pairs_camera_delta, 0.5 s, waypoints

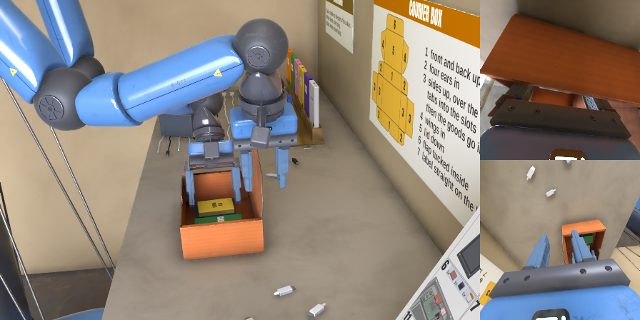R 40 30 841, 5 83 56, -99 11 -7, 44. L -54 83 1120, 10 96 -25, 99 -7 11, 87. Base. Camera 557, -6 -92 -40

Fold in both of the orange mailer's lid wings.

R: position x=+0 y=+0 z=+0 | L: position x=-4 y=-65 z=-29 | base forward=+0 left=+0 turn_left=+0.0
